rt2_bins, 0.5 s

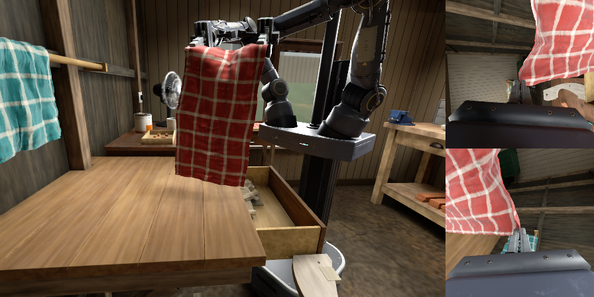R 602 -126 1273, 77 52 -37, 31 21 93, 2. L 478 38 1278, 77 52 -37, -31 -20 -93, 2. Base. Camera 987 480 1156, -62 -73 -28, -77 64 4

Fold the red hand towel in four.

0 127 114 128 125 131 163 255 107 95 127 126 130 163 255 128 128 128
